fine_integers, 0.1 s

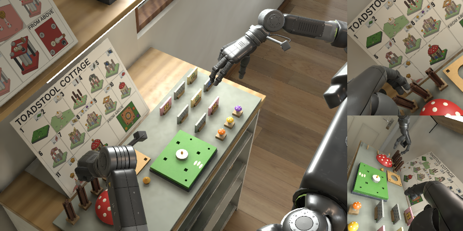R 431 -249 1036, 13 28 -95, 40 86 31, 96, tips 15 -12 123, 24 105 124, 6 106 125, -10 40 66, -21 39 60. L 560 251 1002, 1 0 -100, -100 9 -1, 47, tips 15 -16 124, 24 -78 126, 6 -78 126, -10 -40 66, -21 -39 60. Base. Camera 41 686 2014, 35 -55 -76, -84 -54 0
43091,-24937,103612,6523,29669,4761,9600,1509,-1228,12299,2374,10540,12434,611,10630,12534,-993,4006,6631,-2108,3909,5995,55980,25128,100215,-21141,23191,-107,4717,1507,-1571,12448,2408,-7815,12572,626,-7761,12572,-1009,-4030,6561,-2149,-3935,5961,0,0,0

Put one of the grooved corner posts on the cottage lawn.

43091,-24936,103631,6517,29665,4755,9600,1492,-1201,12307,2377,10543,12432,543,10631,12533,-996,4034,6625,-2142,3923,6015,58408,30368,100711,-21544,22821,-92,4748,1513,-1561,12448,2402,-7851,12566,623,-7771,12571,-1012,-4035,6577,-2123,-3935,5961,7,0,-1
